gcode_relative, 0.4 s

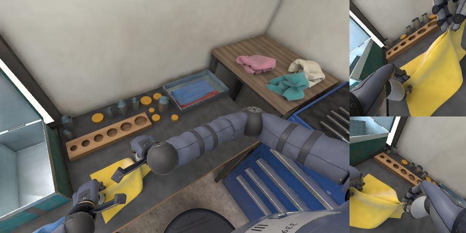R 415 211 104, -1 7 -100, 98 20 1, 0, tips 14 39 123, 24 52 125, 6 53 124, -10 43 56, -22 42 51. L 359 362 15, 3 -12 -99, -98 -20 -1, 0, tips 16 -44 122, 23 -57 125, 6 -56 124, -10 -43 56, -22 -42 51. Base. Camera 170 213 665, 55 -26 -80, -33 -94 8

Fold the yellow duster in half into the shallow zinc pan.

T1 G91 G1 X2.0 Y-5.5 Z5.3 A1.0 B0.2 C0.0 S0.0
T2 G91 G1 X1.9 Y-0.5 Z16.4 A-0.5 B0.0 C0.0 S0.0
